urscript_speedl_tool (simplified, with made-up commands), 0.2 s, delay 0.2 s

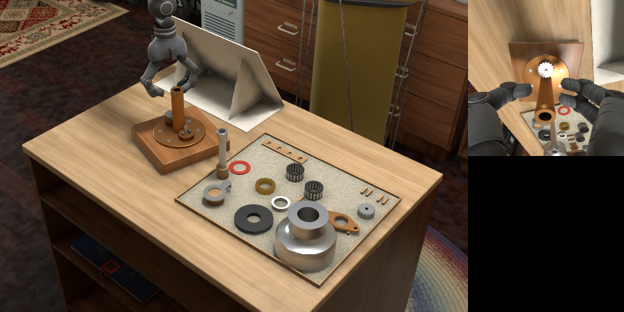R -177 1011 1570, 5 99 -10, 88 0 48, 47, tips 0 -35 159, 15 34 160, -15 34 160. Base. Camera 1175, 0 62 78, 100 0 0

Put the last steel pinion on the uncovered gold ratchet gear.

speedl(in_tool([-0.149, 0.140, -0.053, 0.07, 0.00, 0.75]), a=5)
rq_move(177)
set_thumb([0.000, 0.000, 0.000])
set_index([0.000, 0.000, 0.000])
set_middle([0.000, 0.000, 0.000])
set_base([0.000, 0.000, 0.00])
